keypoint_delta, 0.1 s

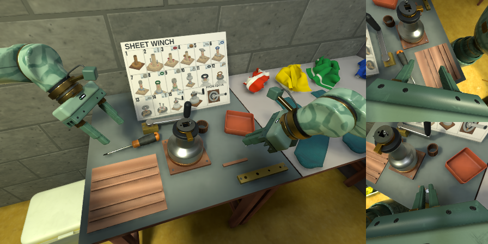R 190 392 314, -45 82 35, 62 0 79, 10. L -189 344 307, 56 82 -15, -26 0 -96, 63. Base. Head 6 46. Camera 1295, 0 72 70, 100 0 0

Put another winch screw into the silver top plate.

R456476504503499505497499497 L500500500 B500500500 E501500
